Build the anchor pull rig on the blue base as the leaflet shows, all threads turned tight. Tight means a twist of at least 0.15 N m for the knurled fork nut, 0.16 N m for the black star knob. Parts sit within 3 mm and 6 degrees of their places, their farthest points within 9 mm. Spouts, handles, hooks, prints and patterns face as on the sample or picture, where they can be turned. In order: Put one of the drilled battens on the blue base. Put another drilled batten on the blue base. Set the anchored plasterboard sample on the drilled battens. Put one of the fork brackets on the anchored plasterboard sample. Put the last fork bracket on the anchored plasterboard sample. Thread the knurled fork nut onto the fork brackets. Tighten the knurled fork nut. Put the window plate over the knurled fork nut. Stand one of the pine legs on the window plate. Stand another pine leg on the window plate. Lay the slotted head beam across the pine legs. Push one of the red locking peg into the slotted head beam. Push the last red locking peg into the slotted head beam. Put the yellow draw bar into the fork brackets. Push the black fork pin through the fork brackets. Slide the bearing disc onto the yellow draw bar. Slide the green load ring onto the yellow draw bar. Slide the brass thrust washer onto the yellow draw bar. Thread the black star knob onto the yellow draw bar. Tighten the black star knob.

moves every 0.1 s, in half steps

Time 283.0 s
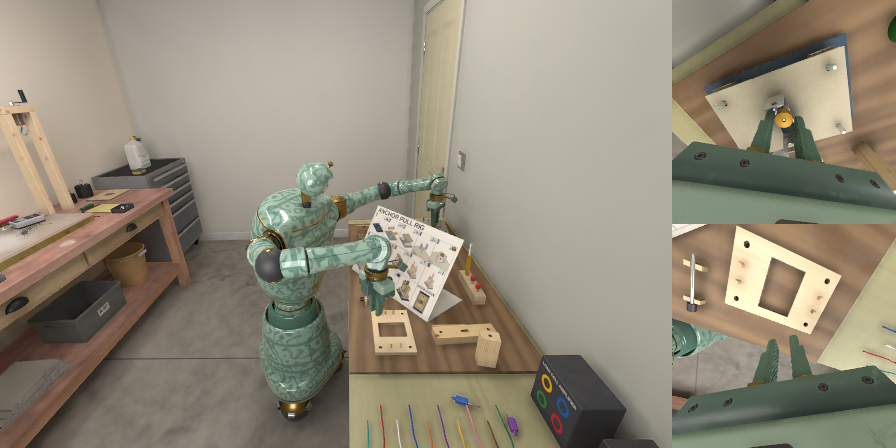C523 R522658443500600499554499416017e449606435 L617666615502600499442500419026e556630650

L498508502500414502500
L498514502500460502500
L500512500
L500506500
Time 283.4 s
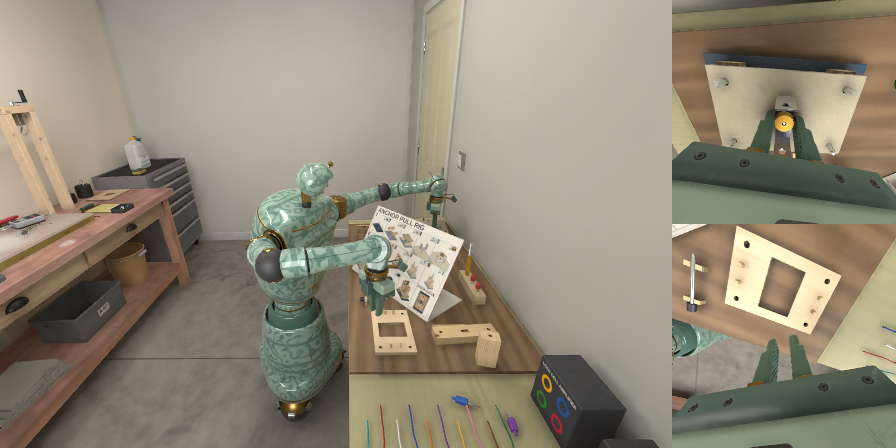C523 R522658443500600499554499416017e449606435 L617669615501600499467500406026e556632650

L498500500
hold
hold
L500498500500500498474
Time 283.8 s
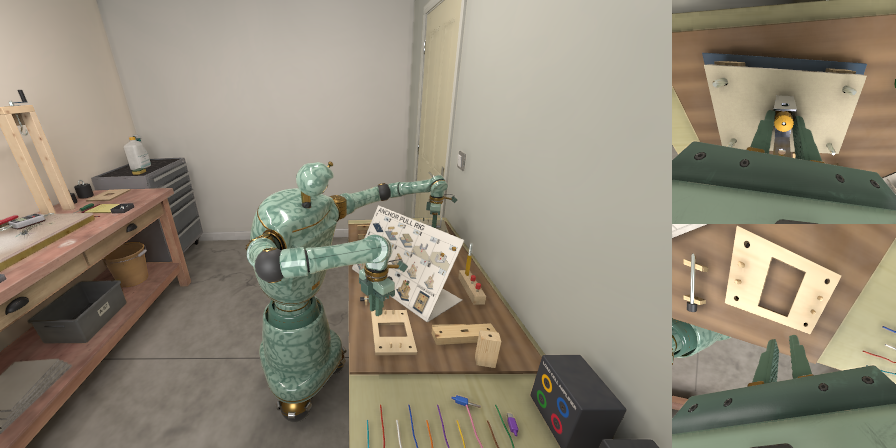C523 R522658443500600499554499416017e449606435 L617669615501600499467500406026e555632650

hold
hold
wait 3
L498500502500526500500
L498500502500572500500
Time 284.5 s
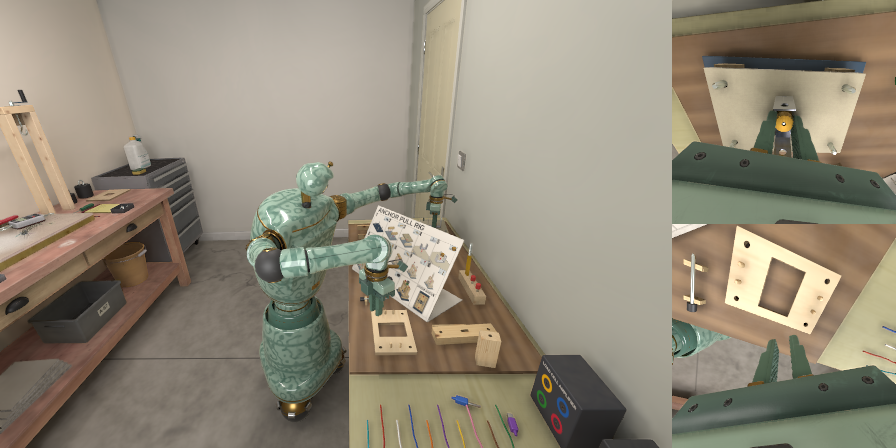C523 R522658443500600499554499416017e449606435 L617669615501600499459500409021e555632651

L498500502500604500500
L498500502500612500500
L500500502500612500500
L500500502500614500500
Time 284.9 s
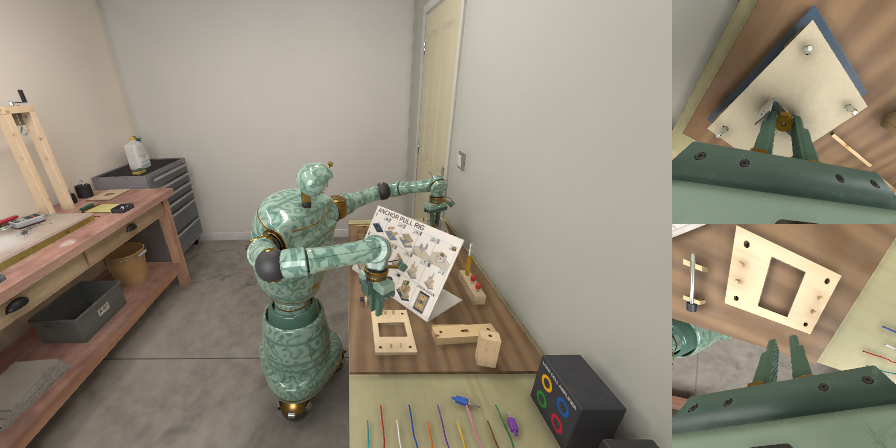C523 R521658443500600499554499416017e449606435 L617669615501600499405501468021e555631651

L500500502500614500500
L500500502500614498500
L500500500500614498500
L500500500500614498500
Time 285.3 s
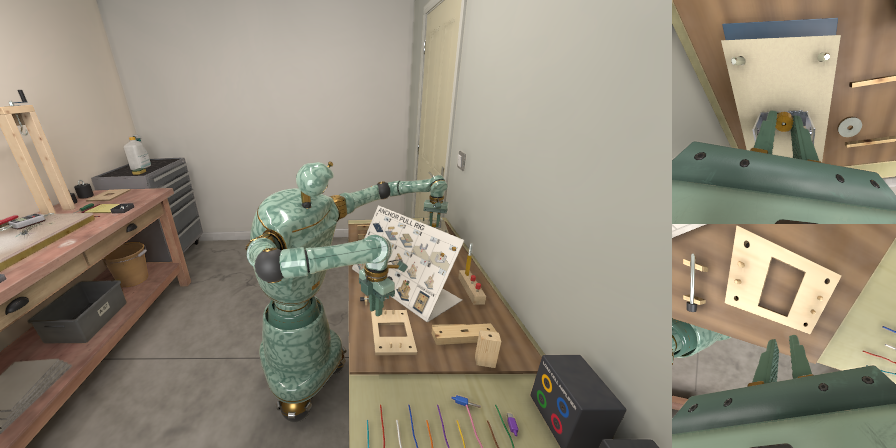C523 R521658443500600499554499416017e449606435 L617669615501600499415501552021e555630651

L500500500500614498500
L500500500500612498500
L500500500500612498500e500486502
L500500500500614498500
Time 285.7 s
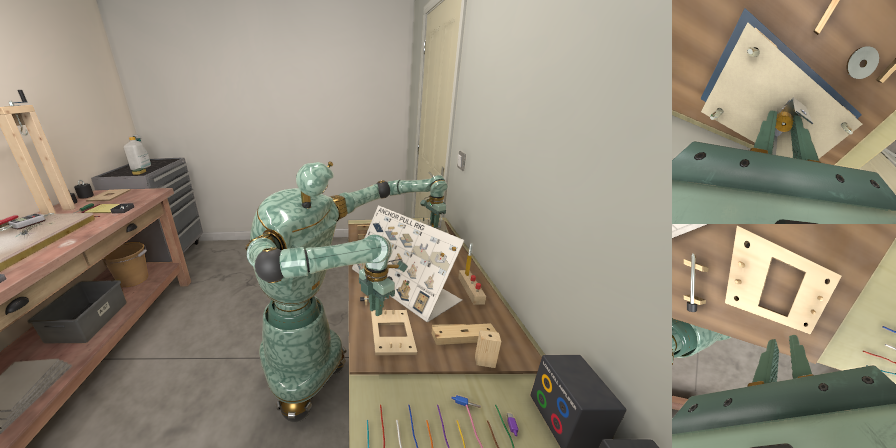C523 R522658443500600499554499416017e449606435 L617669615501600499485501599021e555628651

L500500500500614498500
L500500500500614500500
L500500500500588500500
L500500500500544500500
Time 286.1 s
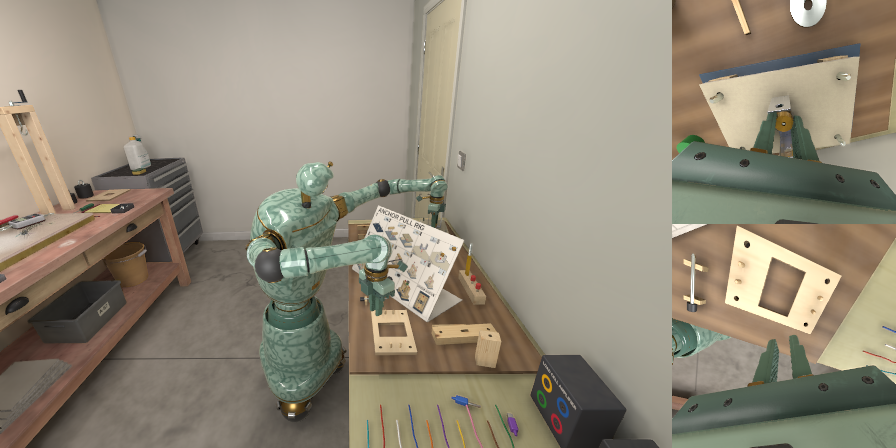C523 R522658443500600499554499416017e449606435 L617669615501600500559500581022e555627651

hold
hold
L498498500500500500510
L498498500500500500504
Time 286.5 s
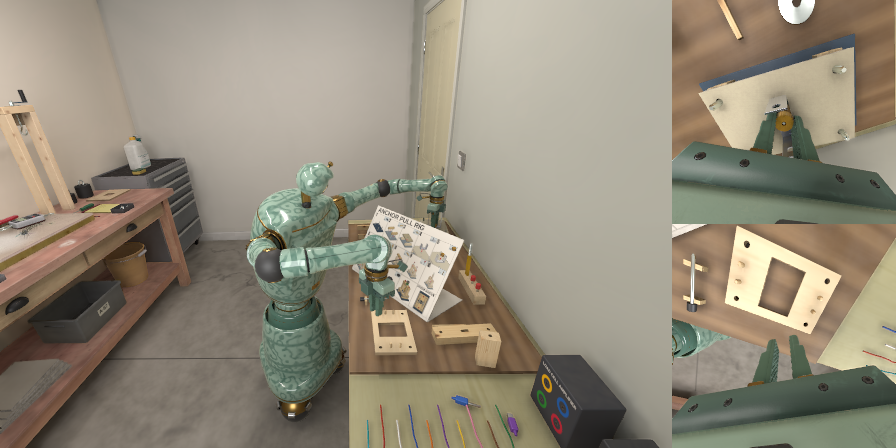C523 R522658443500600499554499416017e449606435 L617669615501600500563500578029e555627651

hold
hold
L498496502
L500482502
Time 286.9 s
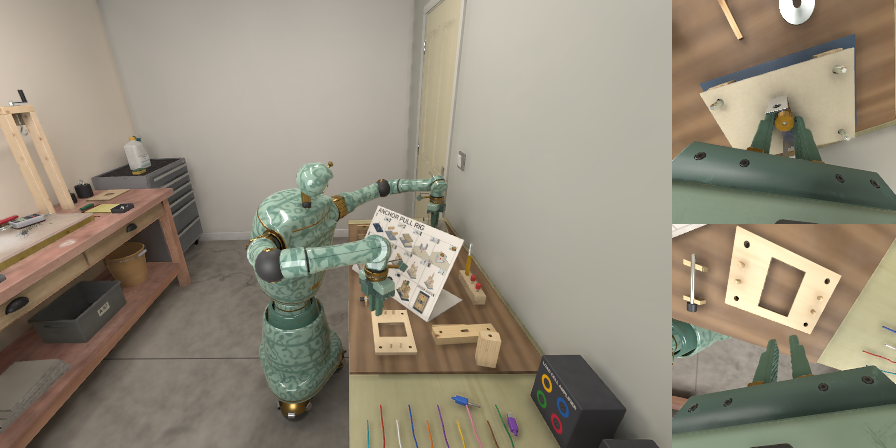C523 R522658443500600499554499416017e449606435 L617668615501600500563500578026e555627651

L500464500
L498448500
L492440501
L459452503
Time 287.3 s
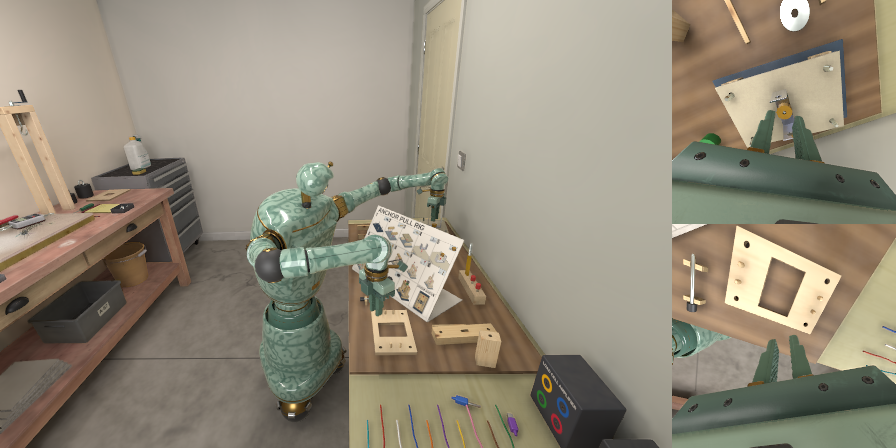C523 R522658443500600499554499416017e449606435 L616658616501600500563500578026e555623650

L425470507
L410482511
L416492510
L443508505
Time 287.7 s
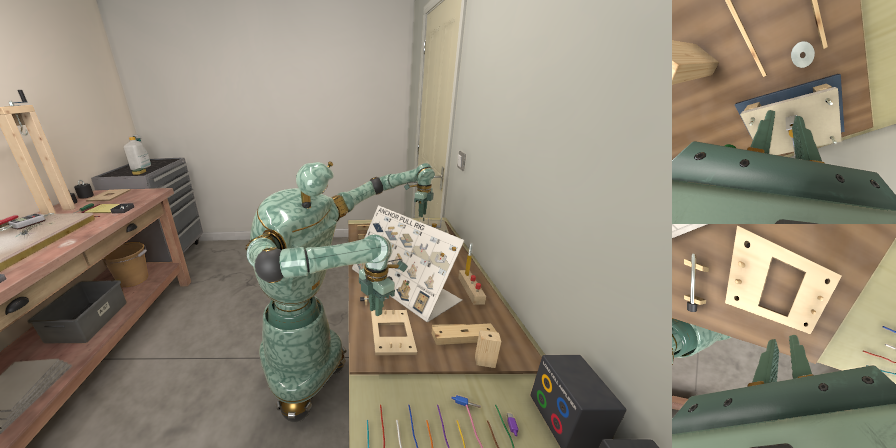C523 R521658443500600499554499416017e449606435 L601654617502600500563499578026e547626660

L468520502
L486516502
hold
hold
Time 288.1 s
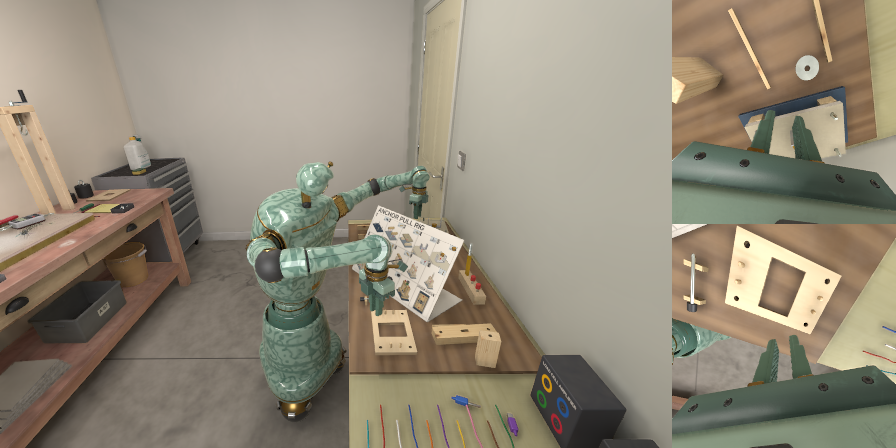C523 R522658443500600499554499416017e449606435 L595656618501600500563500578026e544628663

hold
R498492502e498494502 L498492500e498492502
R498482502e498484504 L498482502498500498500e496484501
R498470502e497474508 L498472502e496474501
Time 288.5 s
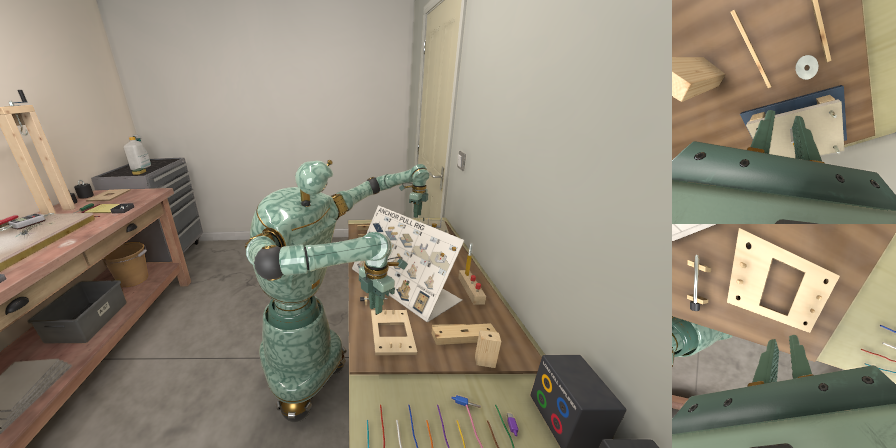C523 R521655443500600499554499416017e449605435 L595654618502600499563500578026e544627663

R498462502e497468510 L498464502e496468500
R498454502500500498500e495462511 L498454502e500464498
R498462500e495464509 L498460502e498468498
R498468500e497468510 L498470500e498472500
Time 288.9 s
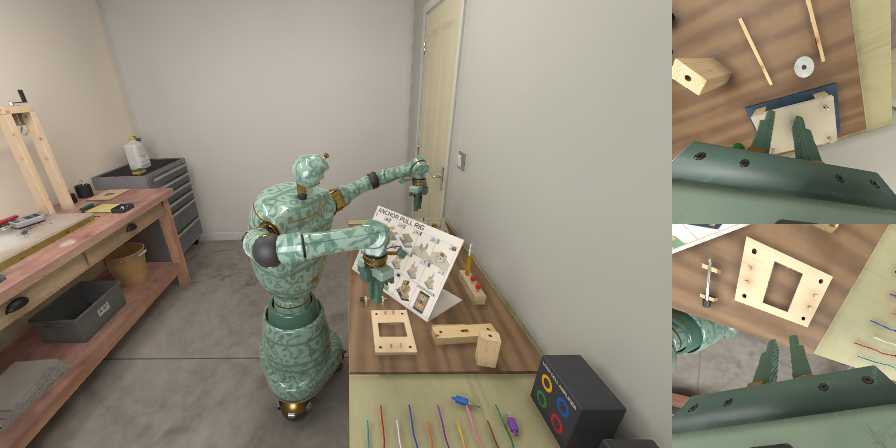C523 R521646443500600499554499416017e448597438 L595645618502600499563500578026e543619663

R500474500e499472508 L500474500e498474500
R500472500e501472510 L500472502e496472500
R498470500e499472508 L498472502e496470500
R498468502e499470510 L498468500e496468500
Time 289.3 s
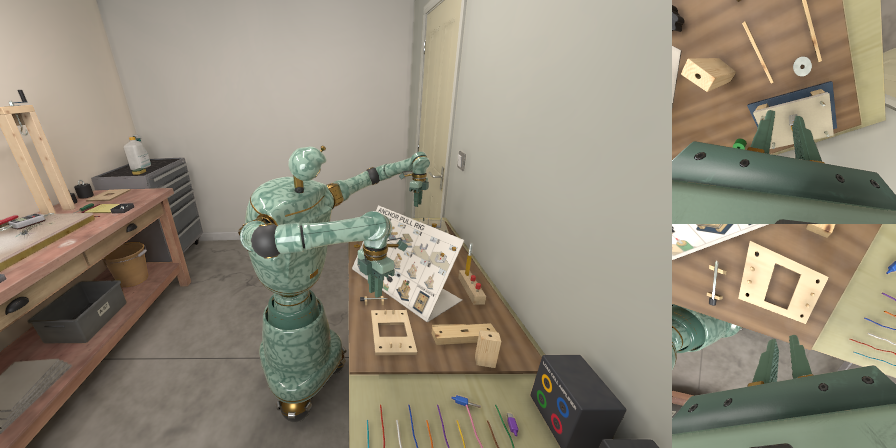C523 R521640443500600499554499416017e448591440 L595639618502600499563500578026e543613662

R500466502e499466512 L500466500e498466500
R500470500e499468510 L500468500e498470498
R498468500e499468510 L498468500e498468498
R498464500e499464512 L498464500e496464500
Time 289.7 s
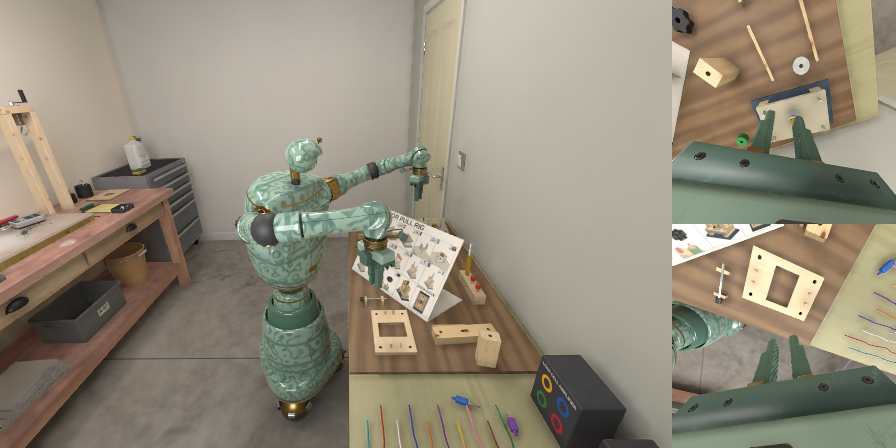C523 R521632444500600499554499416017e448583442 L595632618502600499563500578026e543605662

R498464500e501464512 L498462502e496462500
R500464500e501466512 L500464502e496464500
R500468500e501466510 L500468500e498466498
R498464502e501462512 L500464500e496460498
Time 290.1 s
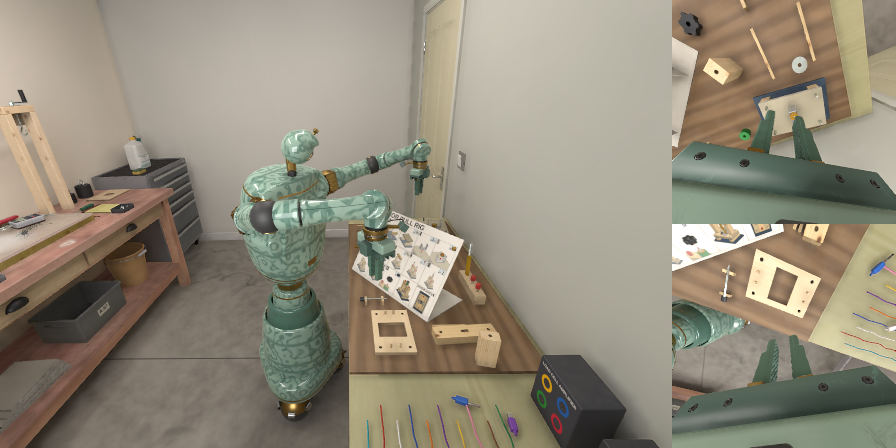C523 R521625443500600499554499416017e448575445 L595624618502600499563500578026e542597661

R498458500e500458514 L500458500e496456498
R498462500e503464512 L498460500e496462498
R500470500e501470510 L498470500e498468498
R500474500e501472508 L500474500e498470500
